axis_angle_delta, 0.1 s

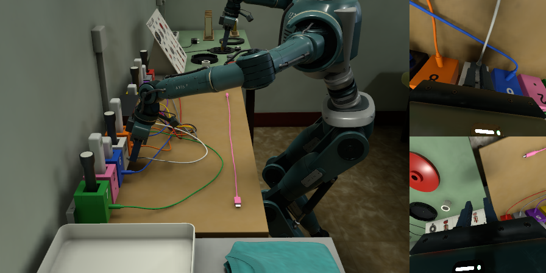R 432 -330 181, 22 3 -98, -15 99 0, 26. L 522 503 39, 32 8 -94, -25 97 0, 11. Base. Camera 24 1534 638, 24 -87 -43, -97 -25 -2

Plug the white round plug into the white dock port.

right position: 0.1 0.0 0.0; rotation: -0.35 0.93 -0.06 0.1
left position: 1.1 0.3 0.0; rotation: 0.23 -0.96 0.18 0.8; gripper: 0.0
base: 0.0 0.0 0.0
